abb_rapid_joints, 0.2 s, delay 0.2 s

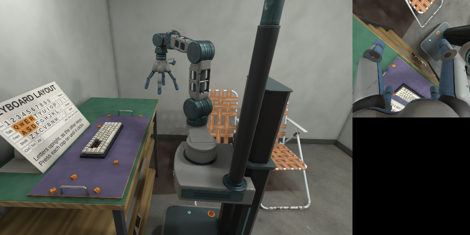R joints 85 -35 -6 96 -22 90 -117, 287 -367 222, 0 0 -100, 0 100 0, 160, tips 0 -93 158, 93 0 158, 0 93 158, -93 0 158. Torso joints 531. Base. Camera 142 681 529, 4 -90 -43, -100 -6 2
MoveAbsJ [84.6,-35.4,-5.7,95.6,-21.9,90.1,-117.4], vmax, fine, tool0;
g_MoveTo 160.4;
Set_thumb [0.0,-93.3,157.6];
Set_index [93.1,0.0,157.6];
Set_middle [0.0,93.1,157.6];
Set_ring [-93.1,0.0,157.6];
Set_torso [531.3];
Set_base [0.0,0.0,0.0];

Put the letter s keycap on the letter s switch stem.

MoveAbsJ [84.8,-35.3,-5.9,95.8,-22.0,90.0,-117.5], vmax, fine, tool0;
Set_base [6.7,0.1,2.2];
